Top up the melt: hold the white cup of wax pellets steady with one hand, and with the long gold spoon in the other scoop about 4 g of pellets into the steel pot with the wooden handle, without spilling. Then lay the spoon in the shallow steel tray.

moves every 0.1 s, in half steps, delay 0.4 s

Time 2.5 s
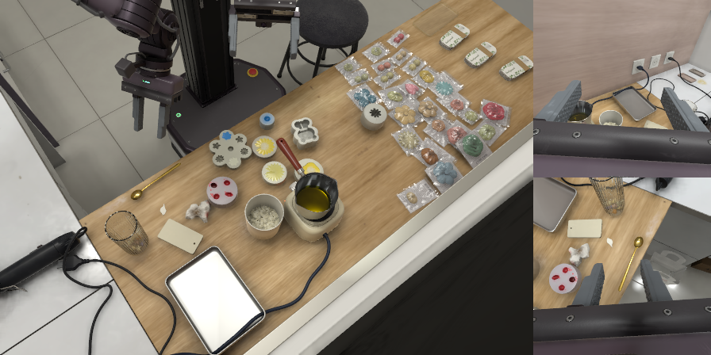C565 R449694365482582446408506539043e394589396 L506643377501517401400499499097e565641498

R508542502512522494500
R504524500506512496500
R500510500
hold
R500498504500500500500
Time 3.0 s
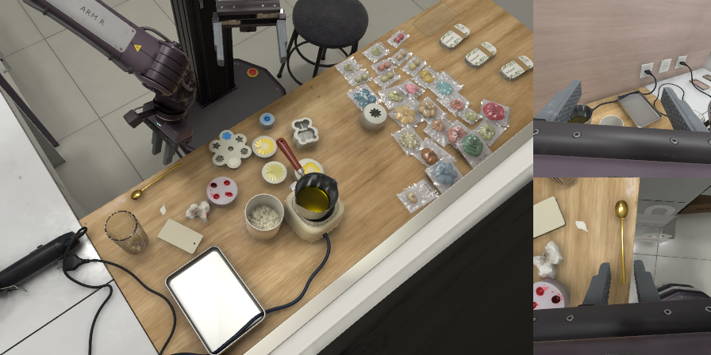C565 R451717364475593475430500571027e411603389 L502641373509517402400500491097e558639486

hold
hold
hold
hold
R500496502 L500496504
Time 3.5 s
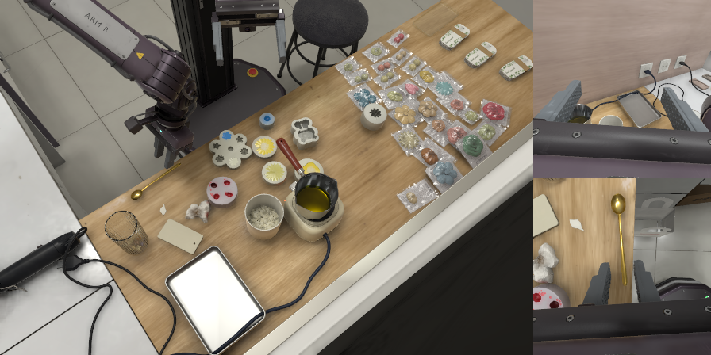C565 R451719364475594476432500573027e411604389 L502641373509517402400500491097e557639486

L502496506
hold
hold
hold
R500508504500500500497
R500520504
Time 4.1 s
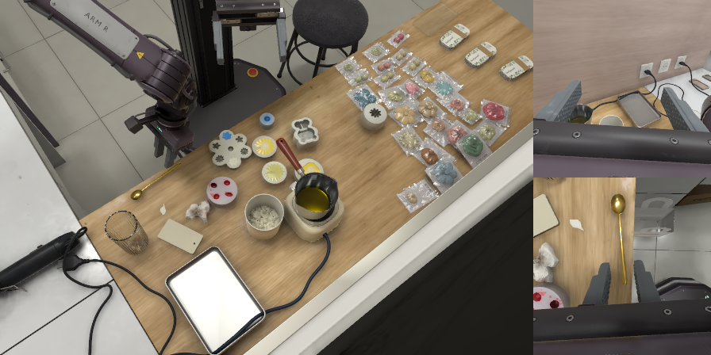C565 R451718364475594476432500573027e411604389 L502641373509517402400500491097e558639486

R500536504
R500546504
R500544506
R502536504500500500495
R500528504
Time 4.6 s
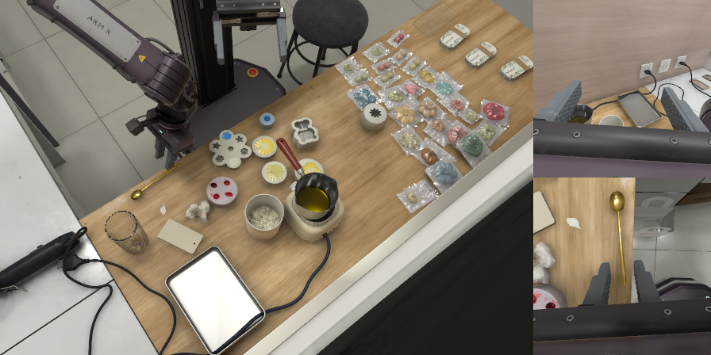C565 R451722364475594476432500573027e412605389 L502641373509517402400500491097e558639486

R500520504
R500510502
hold
hold
hold
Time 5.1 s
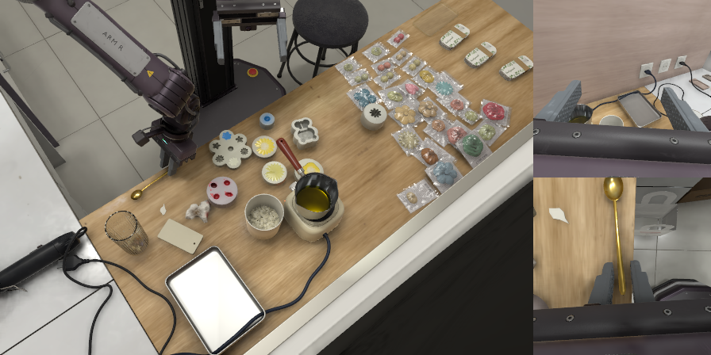C565 R451733364475594477432500573019e417611390 L502641373509517402400500491097e558639486

R500498502500500500480
hold
hold
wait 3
R500490504500498500500
R500476504500494500500
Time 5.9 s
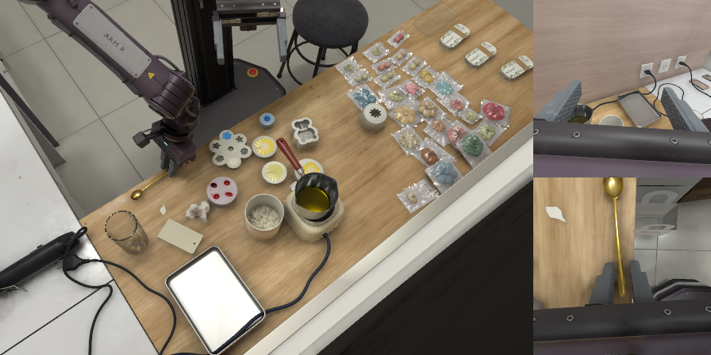C565 R451734364475594477432500573011e417612391 L502641373509517402400500491097e558639486

R496470504498482500500e482474493
R492472506498468500500
R488476510500450500500
R484482510500432500500
R478488507500418500500
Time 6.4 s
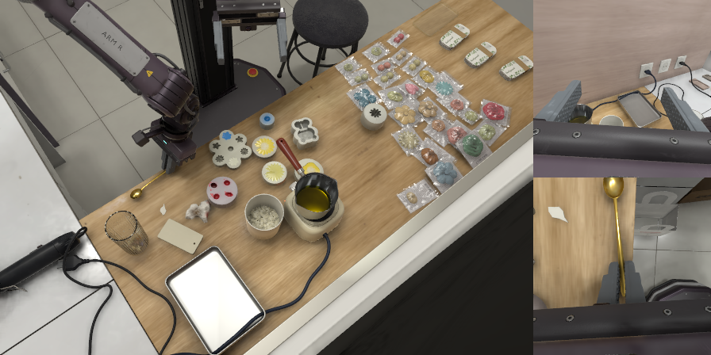C565 R451731364475594477430500571006e416611390 L502641373509517402400500491097e558639486

R476492505500412500500
R476496501500408498500
R476498495500408498500
R476502491500410500500
R478508489500412500500
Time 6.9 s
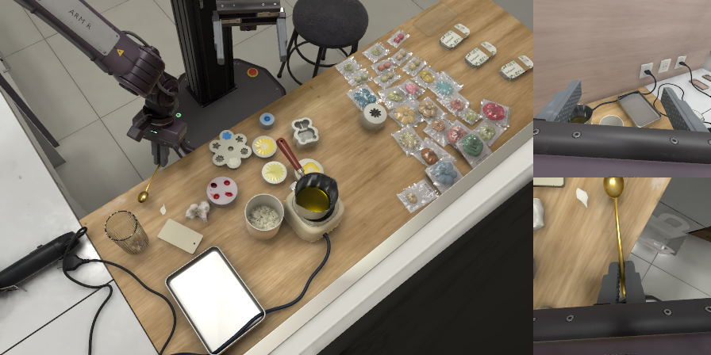C565 R447726366491594467403499526006e404600391 L502641373509517402400500491097e558639486

R480512487498420500500
R486516488498436500500e514504490
R492520492500454500500
R496524496500472500500
R498522502500486500513
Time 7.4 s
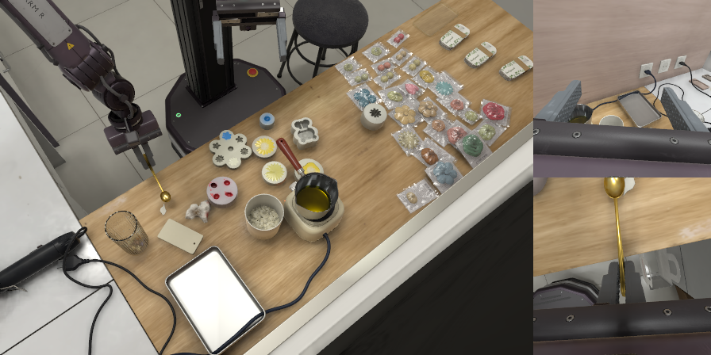C565 R440727364519594472417500444006e396593395 L502641373509517402400500491097e558639486

hold
hold
hold
hold
L500498502
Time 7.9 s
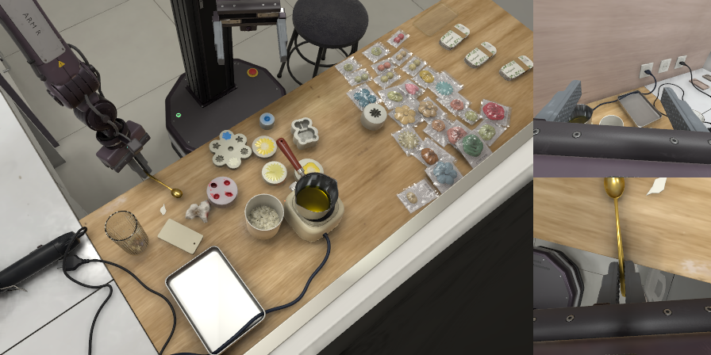C565 R438733362529594481445500417006e400596393 L502641373509517402400500491097e558639486

R500496502498500498500
R498494502494500492500
R496492506488500484500
R494492506483500476500
R492494506477500465500
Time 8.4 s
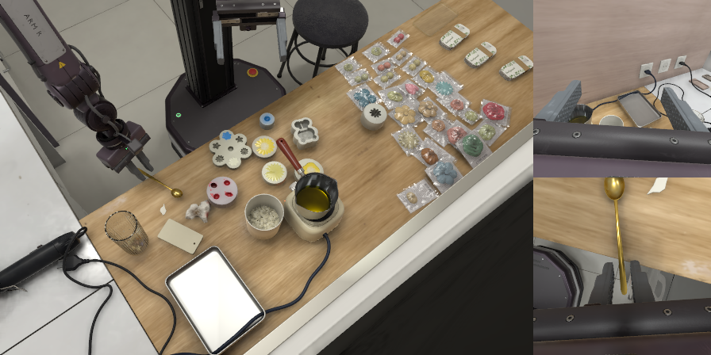C565 R438733362529594481445500416019e400596393 L502641373509517402400500491097e558639486

R492494508471500457500
R494498508471500457500
R498506506473500461500
R504512502479500469500
R504516504485500478500
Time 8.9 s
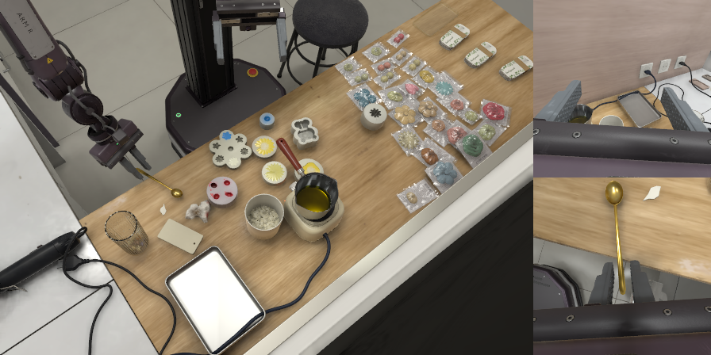C565 R437732362546584470445500417019e397599397 L502641373509517402400500491097e558639486

R504512504490502488500
hold
R500498500
R500498500500500500500
R500498502
